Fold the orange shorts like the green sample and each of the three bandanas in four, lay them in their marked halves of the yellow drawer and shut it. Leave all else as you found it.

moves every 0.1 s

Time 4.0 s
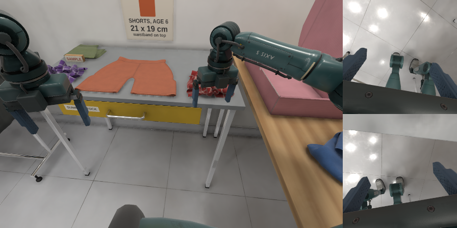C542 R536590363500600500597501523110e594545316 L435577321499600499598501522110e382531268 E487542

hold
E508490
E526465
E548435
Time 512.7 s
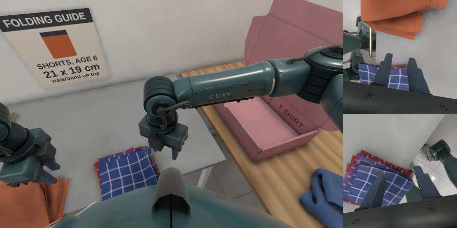C548 R497609309502600500590498456050e571544313 L426609293500600500477500597027e367543247 E500548

B475500500
B461500500
L500499497501500500500 B456500500
B461500500
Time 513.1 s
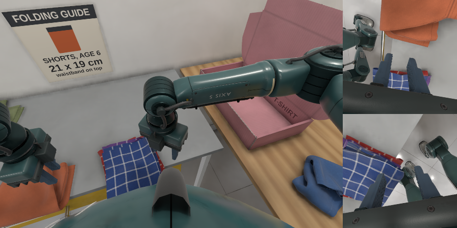C548 R497609309502600500590498456050e571544313 L426608293500600500477500597027e367543247 E500548

B476500500
B489500503
B489497513
B476493527
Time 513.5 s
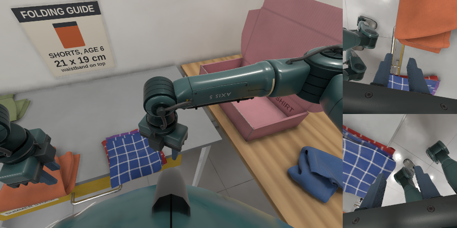C548 R497609309502600499590498456050e571544312 L426609293500600500477500597027e368542246 E500548

B461489541
B450486552
B443484559
B442484561
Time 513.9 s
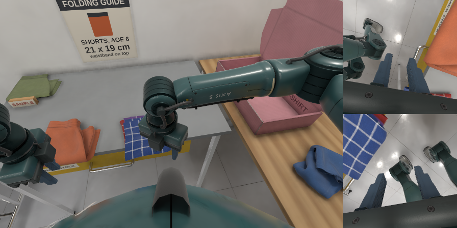C548 R497609309502600500590498456050e571544313 L426609293500600500477500597027e368542246 E500548

B445485558
B453487550
B463490538
B477494524
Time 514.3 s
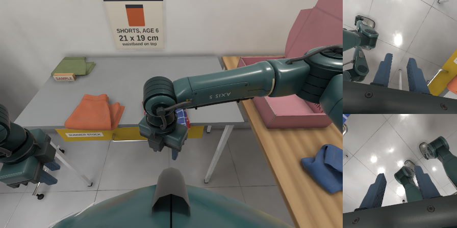C548 R497609309502600500590498456050e571544314 L426609293500600500477500597027e367543247 E500548

B491498510
hold
hold
hold
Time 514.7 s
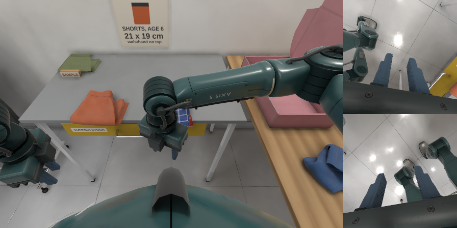C548 R497609309502600500590498456050e571544313 L426609293500600500477500597027e367542246 E500548

hold
hold
R501500500 L501500501
R506500500501502501500 L504500503501501500500
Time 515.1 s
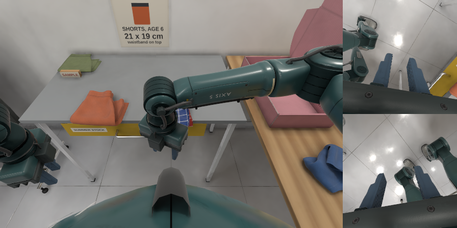C548 R497609309502600500590498456050e571544313 L426609293500600500477500597027e367543247 E500548

R512500500501505502500 L508501507503501500500
R519501500501509503500 L514502512505502501500
R525501501502512504500 L518503515506503501500
R529502502503514505500 L521505518507503501500
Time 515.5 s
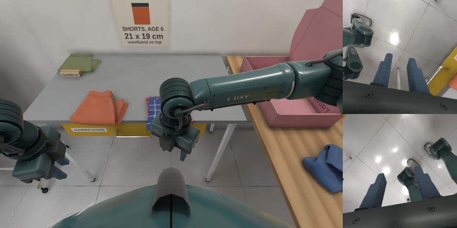C548 R505609309498600502584503445050e581544311 L431609298499600506480494598027e369546253 E500548

R530502502503514505500 L521506520507503501500
R529502502503515505500 L521508521507504501500
R527502502503515505500 L520509521508504501500
R524503503503515505500 L519510521508503501500
